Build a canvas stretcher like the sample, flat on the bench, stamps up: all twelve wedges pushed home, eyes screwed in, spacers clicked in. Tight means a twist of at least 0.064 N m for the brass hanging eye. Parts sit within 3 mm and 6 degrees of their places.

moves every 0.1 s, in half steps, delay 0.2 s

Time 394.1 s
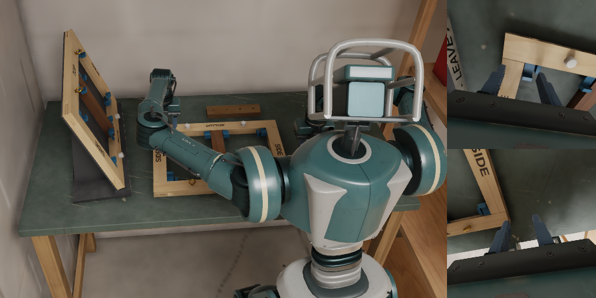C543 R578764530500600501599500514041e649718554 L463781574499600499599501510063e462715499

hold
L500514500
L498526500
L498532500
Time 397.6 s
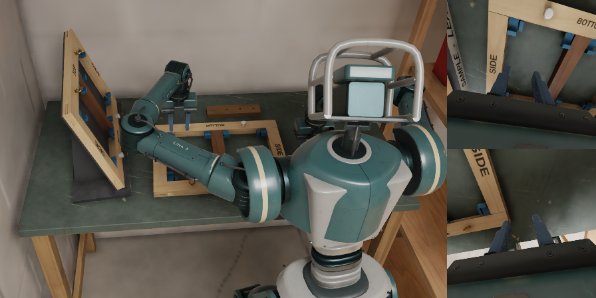C543 R578764530500600501599500514041e649718554 L476764558500600498600500510040e455707486

R482520572500562500500
R476524589500580500500
R475526595500588500500
R475526597500588500500
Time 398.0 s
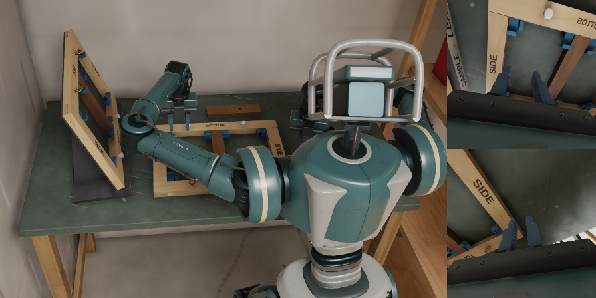C543 R574767542501600500597499477014e649719554 L476764558500600498600500510040e455707486

R477526597502586500500
R477528597502588500500
R475528595502586500500
R477532587502580500500
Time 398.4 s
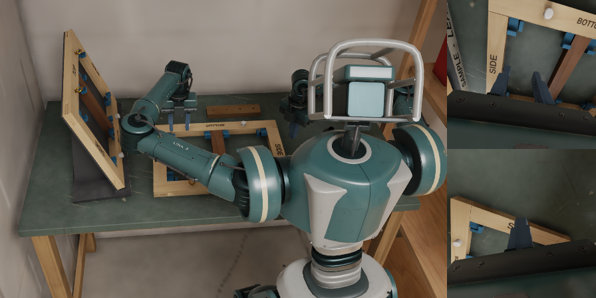C543 R569773564501600500561499421000e644722554 L476764558500600498600500510040e455707486

R484542560502556500500
R492552533502530500500
R495548513502512502500
R497540504
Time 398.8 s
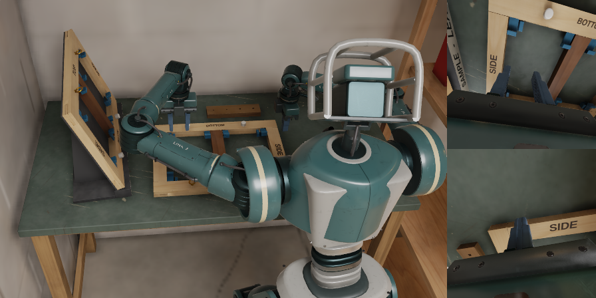C543 R564781580501600500515499401000e636725554 L476764558500600498600500510040e455707486

R500522500
hold
R500500500
hold
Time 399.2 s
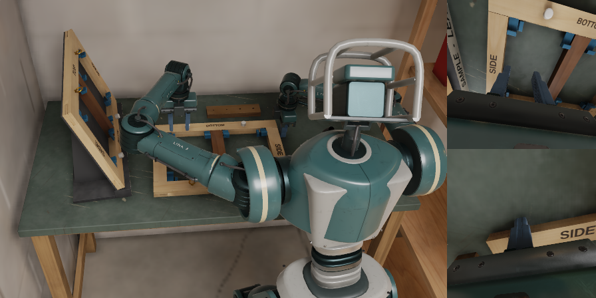C543 R564788580500600500512500401000e635729554 L476764558500600498600500510040e455707486

hold
R494500499
R488500498
R490500498
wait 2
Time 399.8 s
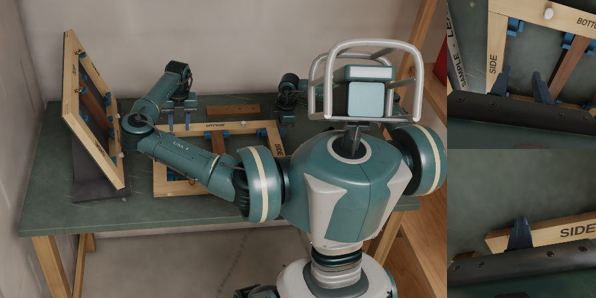C543 R563788580500600500513500401000e634729554 L476764558500600498600500510040e455707486

hold
R498500500
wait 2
R498500500
hold
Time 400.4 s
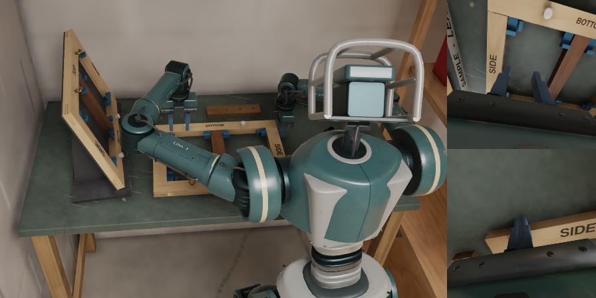C543 R563788580500600500513500401000e634729554 L477764558500600498600500510040e455707486

hold
hold
R504490501
R510480502
R510474502
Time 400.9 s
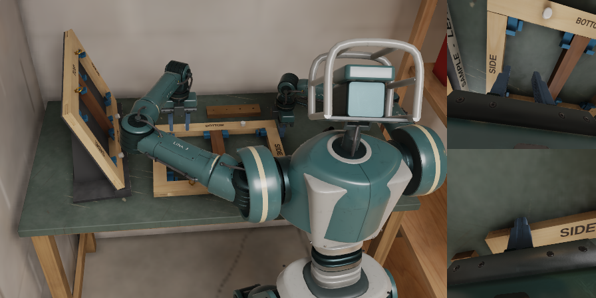C543 R562788580500600500513500401000e633729554 L476764558500600498600500510040e455707486

R506472499
R515464497
R531454496
R548438493
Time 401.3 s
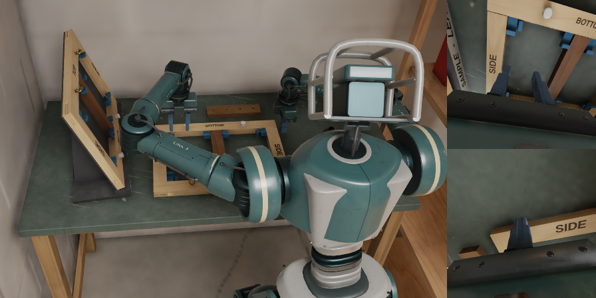C543 R564782580500600500513500401000e635727554 L476764558500600498600500510040e455707486

R559428489500500498540e555460499
R553438490
R538454493
R519476496
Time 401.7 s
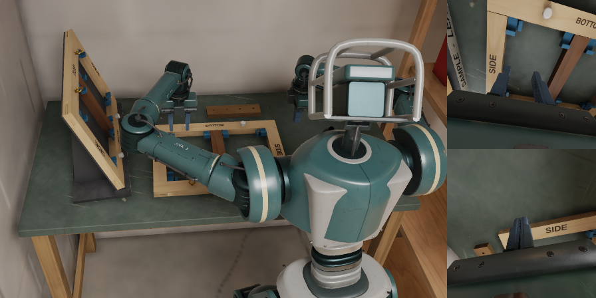C543 R575768579501600501512501401005e645720554 L477764558500600498600500510040e455707486

hold
hold
hold
hold
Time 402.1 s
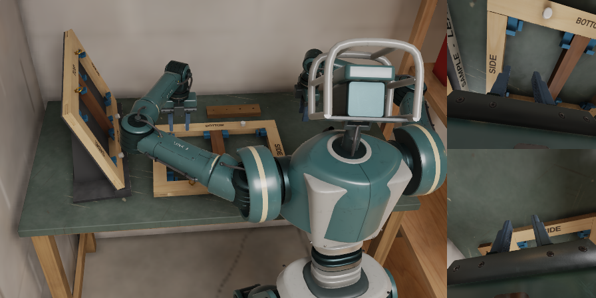C543 R579764578501600501512501401040e650717554 L476764558500600498600500510040e455707486

hold
hold
hold
hold
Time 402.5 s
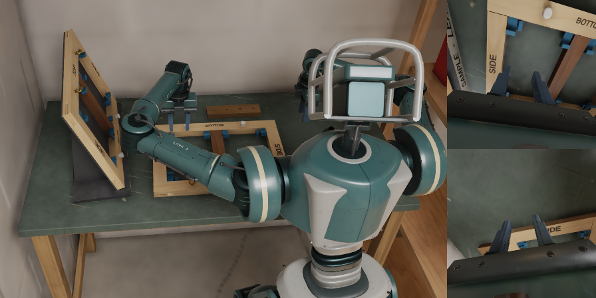C543 R579764578501600501512500401040e650717554 L476764558500600498600500510040e455707486

hold
hold
hold
hold
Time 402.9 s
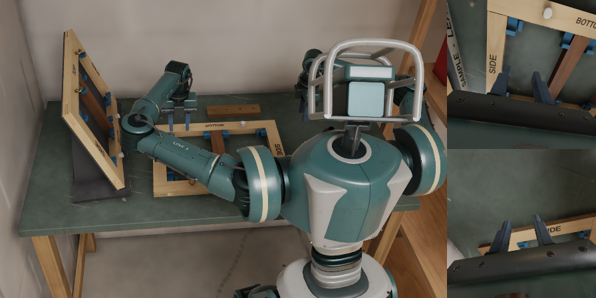C543 R579764578501600501512500401040e650717554 L476764558500600498600500510040e455707486

done
